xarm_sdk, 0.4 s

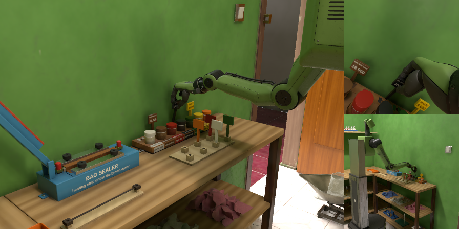R 691 -253 932, 43 -8 -90, 89 -11 44, 4, tips 15 36 125, 24 55 125, 6 56 125, -10 43 56. Base. Camera -103 839 1320, 57 -76 -30, -80 -60 1
arm.set_servo_cartesian([690.9, -252.8, 931.8, 154.1, 1.3, 82.6])
arm.set_gripper_position(36)
arm.move_thumb(15.5, 36.3, 124.7)
arm.move_index(23.9, 54.6, 125.2)
arm.move_middle(6.3, 56.1, 125.1)
arm.move_ring(-9.9, 42.7, 55.6)
base.move(0.0, 0.0, 0.0)

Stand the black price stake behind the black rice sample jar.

arm.set_servo_cartesian([691.6, -252.6, 921.6, 154.2, 1.3, 82.6])
arm.set_gripper_position(0)
arm.move_thumb(16.5, 49.3, 120.7)
arm.move_index(22.4, 48.0, 122.8)
arm.move_middle(6.0, 52.8, 123.7)
arm.move_ring(-10.0, 42.8, 56.0)
